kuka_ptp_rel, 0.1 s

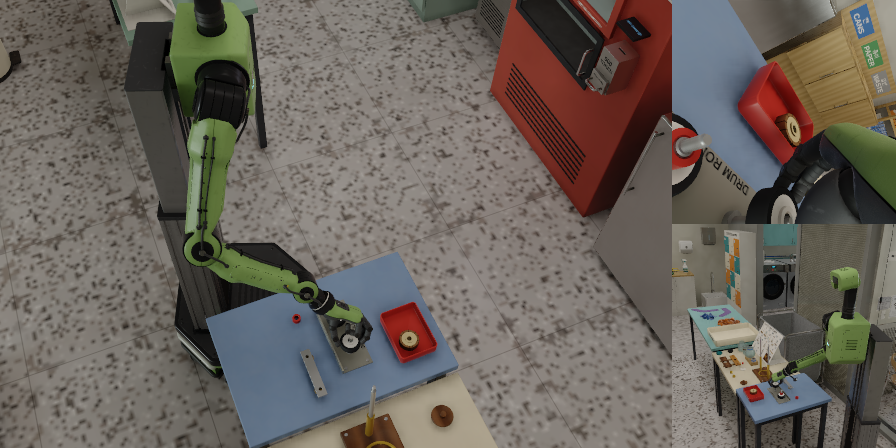R joints -19 34 81 -23 2, 364 -462 66, 9 -49 -86, 98 18 0, 49, tips 15 14 124, 24 78 125, 7 79 125, -10 43 56. Torso joints 903. Base. Camera 302 -1341 1882, 1 57 -82, 100 -2 0

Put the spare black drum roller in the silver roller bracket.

PTP_REL {A1 0.77, A2 -0.69, A3 -1.81, A4 1.18, A5 -0.95}
GRIP(34.7)
